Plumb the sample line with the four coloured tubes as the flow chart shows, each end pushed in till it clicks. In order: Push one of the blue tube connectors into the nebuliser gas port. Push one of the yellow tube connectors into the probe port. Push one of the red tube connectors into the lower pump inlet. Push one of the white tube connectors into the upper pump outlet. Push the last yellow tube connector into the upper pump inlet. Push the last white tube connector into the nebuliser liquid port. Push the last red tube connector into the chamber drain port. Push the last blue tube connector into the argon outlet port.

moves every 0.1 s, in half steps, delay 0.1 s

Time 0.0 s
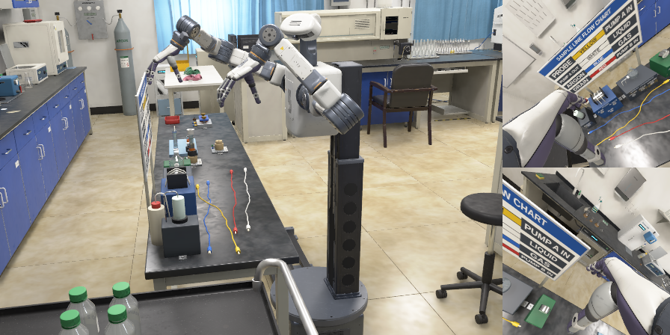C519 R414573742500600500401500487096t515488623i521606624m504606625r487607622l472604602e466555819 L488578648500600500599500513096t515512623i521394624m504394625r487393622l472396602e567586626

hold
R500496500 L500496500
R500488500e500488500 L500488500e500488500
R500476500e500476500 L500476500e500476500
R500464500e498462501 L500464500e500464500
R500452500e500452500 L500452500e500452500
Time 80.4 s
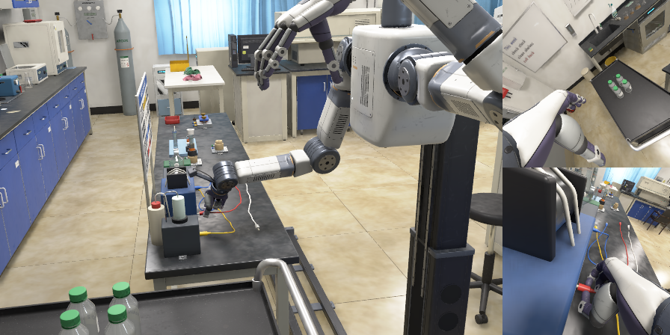C519 R454674644466594499496500600001t517534606i518558608m507545564r490542557l478541552e552622640 L517530446500600500599500512096t515512623i521394624m504394625r487393622l472396602e595538423

Rt502505498i502493496r500501499
Rt502506497i501492496
Rt502507497
Rt502508497i501492496
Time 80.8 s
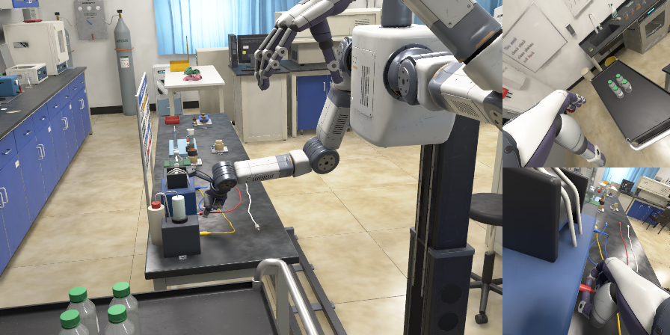C519 R454674644466594499497500600001t517535605i519557607m507545563r490543556l478542551e552622639 L517530446500600500599500512096t515512623i521394624m504394625r487393622l472396602e595538423

Rt503515492i503485491m500500501r500500501l501499501
R493500498500504500500t505524484i506478483
R492500499500506500500t505527481i506475480
R489498498500508500500t505529480i506474480
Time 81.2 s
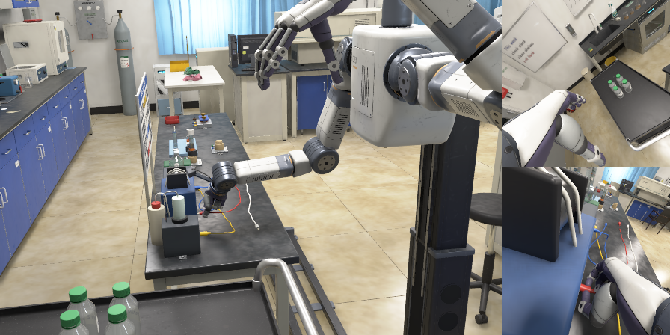C519 R454674644466594499498500600000t517535605i519556607m507545564r490543557l478541552e551622639 L517530446500600500599500512096t515512623i521394624m504394625r487393622l472396602e595538423

R486496498500508500500m500500499r500500499l500501499
R482496499500512500500i507474479
R478498497498516501500t507527479i507473477
R475498496500522500500
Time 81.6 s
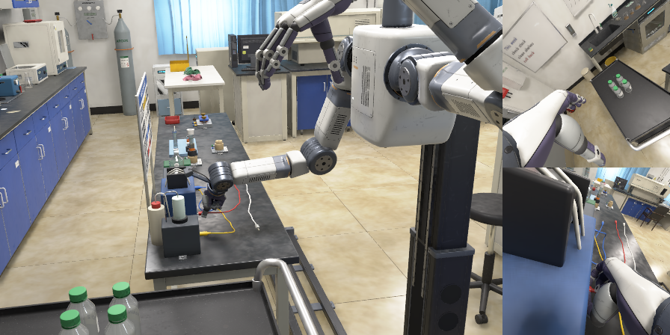C519 R453674643467594502505500600000t515537606i518557608m507545563r490543556l478542551e549622636 L517530446500600500599500512096t515512623i521394624m504394625r487393622l472396602e595538423

R470498493500528503500e447486475
R464496492501536502500e430476477
R461496491500532503500e434474482
Rt510525480i507473478
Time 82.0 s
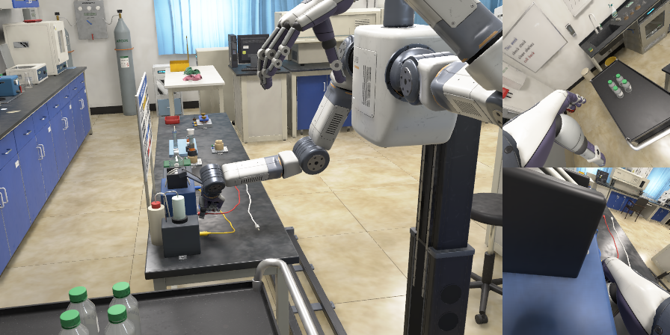C519 R451674643468594509524500597000t511538605i518558608m507545563r490543556l478542551e542620632 L518530446500600500599500512096t515512623i521394624m504394625r487393622l472396602e595538423

R471496494498506501500
hold
hold
R486496498500484500500
